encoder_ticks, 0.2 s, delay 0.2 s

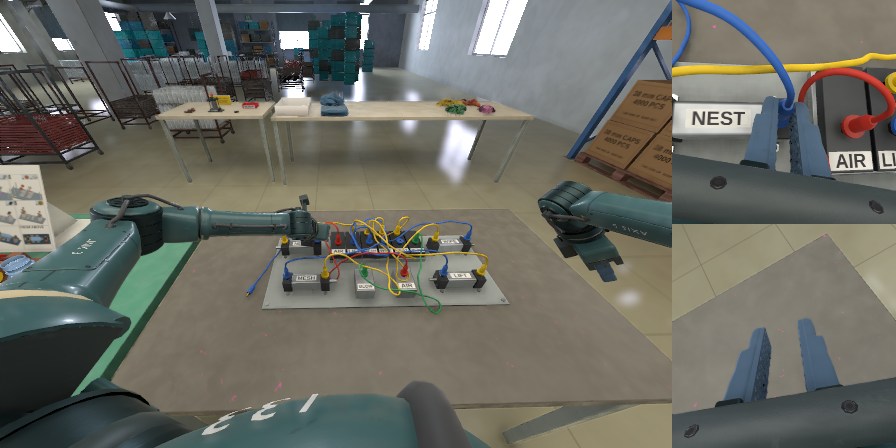R joints 97 30 -121 60 -110 91 120, 594 -415 204, 2 -71 -70, -100 -3 0, 24. L joints 72 46 -97 90 33 -53 -102, 610 271 92, 66 11 -74, 16 -99 0, 11. Torso joints 427. Base. Head 19 39. Camera 108 28 586, 73 26 -63, 33 -94 0
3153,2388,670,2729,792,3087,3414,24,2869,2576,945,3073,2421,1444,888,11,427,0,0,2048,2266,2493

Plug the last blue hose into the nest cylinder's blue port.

3151,2383,670,2720,793,3087,3410,24,2853,2564,941,3048,2415,1461,891,0,426,0,0,2048,2266,2493
